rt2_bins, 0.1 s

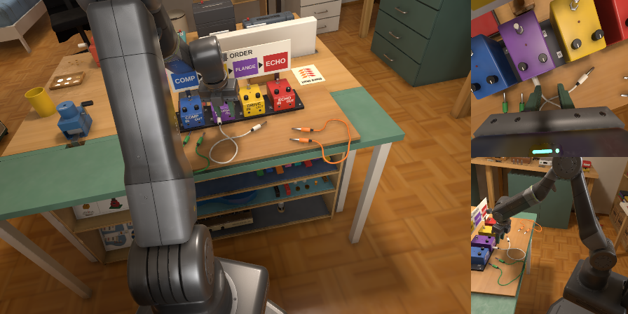R 594 85 92, 22 0 -98, 11 -99 2, 32. Camera -105 -208 631, 66 27 -70, 26 -96 -13

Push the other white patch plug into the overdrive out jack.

0 128 120 128 128 123 105 180
